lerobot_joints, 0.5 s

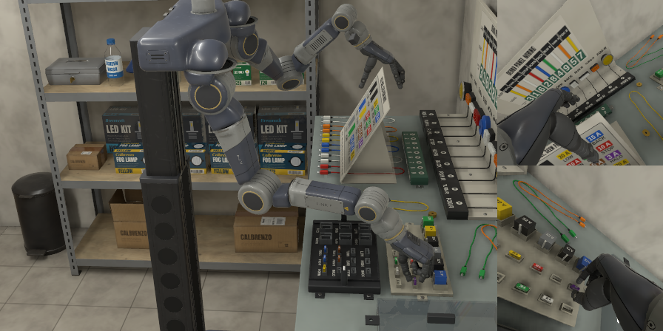R joints 0 24 22 69 4 -57 -21, 580 -300 27, -1 0 -100, 100 -6 -1, 5, tips 15 32 124, 15 61 126, 6 43 74, -10 40 66, -21 39 59. L joints 56 58 -49 105 46 -98 19, 510 302 323, 0 0 -100, -100 0 0, 96, tips 15 12 123, 21 -106 124, 4 -106 125, -13 -107 122, -28 -104 102. Torso joints 730. Base. Camera 406 -1758 1035, -14 89 -43, 99 13 -5
{"right_j1.pos": 0.2, "right_j2.pos": 23.9, "right_j3.pos": 21.6, "right_j4.pos": 69.0, "right_j5.pos": 3.7, "right_j6.pos": -56.6, "right_j7.pos": -20.6, "right_grip.pos": 5, "right_thumb_x.pos": 15.0, "right_thumb_y.pos": 32.5, "right_thumb_z.pos": 124.4, "right_index_x.pos": 15.3, "right_index_y.pos": 61.5, "right_index_z.pos": 125.8, "right_middle_x.pos": 6.4, "right_middle_y.pos": 43.1, "right_middle_z.pos": 74.1, "right_ring_x.pos": -9.9, "right_ring_y.pos": 40.3, "right_ring_z.pos": 66.4, "right_little_x.pos": -21.0, "right_little_y.pos": 39.5, "right_little_z.pos": 59.4, "left_j1.pos": 56.2, "left_j2.pos": 58.4, "left_j3.pos": -49.4, "left_j4.pos": 105.1, "left_j5.pos": 45.6, "left_j6.pos": -97.7, "left_j7.pos": 18.8, "left_grip.pos": 100, "left_thumb_x.pos": 15.1, "left_thumb_y.pos": 12.0, "left_thumb_z.pos": 123.1, "left_index_x.pos": 21.1, "left_index_y.pos": -105.7, "left_index_z.pos": 124.2, "left_middle_x.pos": 4.0, "left_middle_y.pos": -106.2, "left_middle_z.pos": 125.3, "left_ring_x.pos": -12.5, "left_ring_y.pos": -106.9, "left_ring_z.pos": 121.5, "left_little_x.pos": -28.1, "left_little_y.pos": -104.4, "left_little_z.pos": 102.2, "t1.pos": 730.3, "forward.pos": 0.0, "left.pos": 0.0, "turn_left.pos": 0.0}

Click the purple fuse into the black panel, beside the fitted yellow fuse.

{"right_j1.pos": 0.2, "right_j2.pos": 23.6, "right_j3.pos": 21.5, "right_j4.pos": 68.6, "right_j5.pos": 3.8, "right_j6.pos": -55.6, "right_j7.pos": -20.6, "right_grip.pos": 4, "right_thumb_x.pos": 14.9, "right_thumb_y.pos": 34.5, "right_thumb_z.pos": 124.3, "right_index_x.pos": 15.7, "right_index_y.pos": 58.9, "right_index_z.pos": 125.8, "right_middle_x.pos": 6.3, "right_middle_y.pos": 43.1, "right_middle_z.pos": 73.4, "right_ring_x.pos": -9.9, "right_ring_y.pos": 40.4, "right_ring_z.pos": 65.7, "right_little_x.pos": -20.7, "right_little_y.pos": 39.4, "right_little_z.pos": 59.6, "left_j1.pos": 56.1, "left_j2.pos": 58.4, "left_j3.pos": -49.4, "left_j4.pos": 105.0, "left_j5.pos": 45.6, "left_j6.pos": -97.6, "left_j7.pos": 18.8, "left_grip.pos": 100, "left_thumb_x.pos": 15.1, "left_thumb_y.pos": 12.0, "left_thumb_z.pos": 123.1, "left_index_x.pos": 21.1, "left_index_y.pos": -105.7, "left_index_z.pos": 124.2, "left_middle_x.pos": 4.0, "left_middle_y.pos": -106.2, "left_middle_z.pos": 125.3, "left_ring_x.pos": -12.5, "left_ring_y.pos": -106.9, "left_ring_z.pos": 121.5, "left_little_x.pos": -28.1, "left_little_y.pos": -104.4, "left_little_z.pos": 102.2, "t1.pos": 730.3, "forward.pos": 0.1, "left.pos": 0.0, "turn_left.pos": 0.0}
